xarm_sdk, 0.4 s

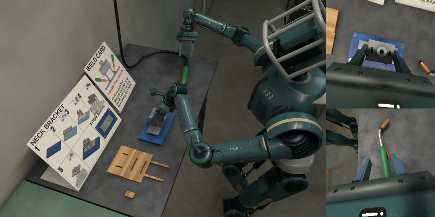R 449 -446 171, 1 56 -83, 100 -1 1, 50. L 556 -57 105, 50 -12 -86, -21 -98 1, 66. Base. Camera 386 867 1117, 10 -68 -72, -99 -12 -2
right.set_servo_cartesian([448.9, -446.3, 171.3, 179.4, -34.1, 89.8])
right.set_gripper_position(386)
left.set_servo_cartesian([555.8, -56.7, 105.0, 179.2, -30.8, -12.0])
left.set_gripper_position(507)
base.move(0.0, 0.0, 0.0)

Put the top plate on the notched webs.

right.set_servo_cartesian([449.5, -446.4, 171.3, 179.4, -34.1, 89.8])
left.set_servo_cartesian([556.0, -57.3, 114.3, 179.2, -31.1, -12.0])
left.set_gripper_position(431)
base.move(0.0, -0.1, 0.0)
